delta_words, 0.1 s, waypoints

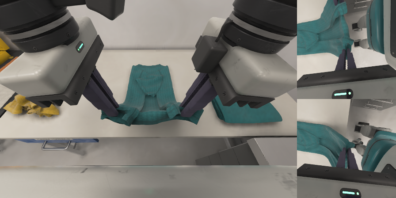R 92 225 130, -14 99 1, 0 1 -100, 8. L -87 223 130, 14 99 0, 0 0 -100, 6. Base. Head 0 54. Camera 1290, 0 81 58, 100 0 0

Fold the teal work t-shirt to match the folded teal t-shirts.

R left 1 up 17 near 7 ccw 1 close 1 L up 17 near 7 ccw 1 open 1 E501500
